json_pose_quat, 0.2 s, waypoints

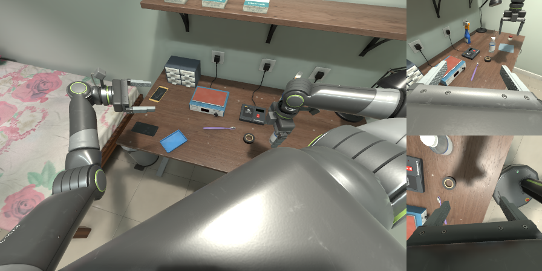R 283 -439 247, 0 0 -100, -89 46 0, 102. L 598 -79 350, -21 -93 -29, -96 25 -12, 110. Camera 115 -37 776, 46 -26 -85, -49 -87 0
{"right": {"position": [0.283, -0.439, 0.247], "rotation": [0.001, -0.521, 0.853, 0.002], "gripper": 0.102}, "left": {"position": [0.598, -0.079, 0.350], "rotation": [0.441, 0.462, -0.658, 0.400], "gripper": 0.110}}

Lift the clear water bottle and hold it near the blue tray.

{"right": {"position": [0.292, -0.470, 0.231], "rotation": [0.001, -0.453, 0.892, 0.002], "gripper": 0.098}}
